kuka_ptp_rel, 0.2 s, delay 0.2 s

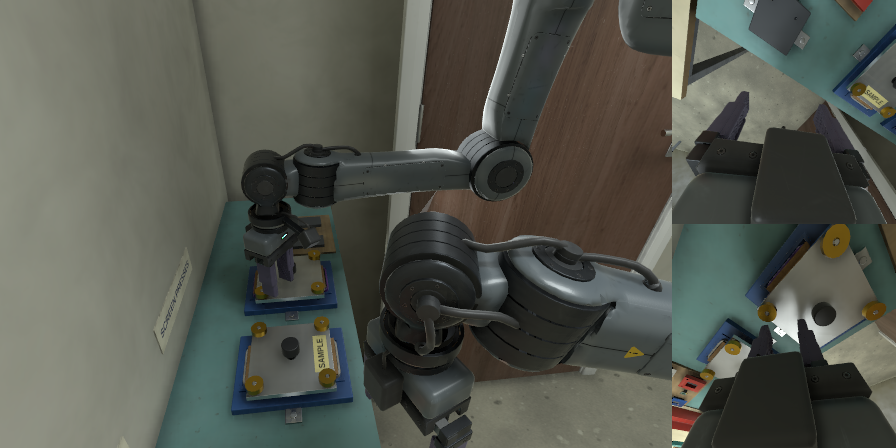R joints 0 0 23 94 -3 -95 36, 405 -395 66, -1 0 -100, -83 -55 0, 38. L joints 8 -7 -38 92 -3 -103 42, 390 -41 129, 0 0 -100, 0 -100 0, 94. Torso joints 574. Base. Camera 557 123 517, -40 -75 -53, -88 47 -1

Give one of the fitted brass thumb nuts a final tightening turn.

R: PTP_REL {A1 1.66, A2 1.00, A3 0.45, A4 -3.25, A5 -4.23, A6 1.46, A7 -6.51}
L: PTP_REL {A1 0.07, A2 -0.04, A3 0.01, A4 -0.07, A5 0.00, A6 0.02, A7 -0.01}
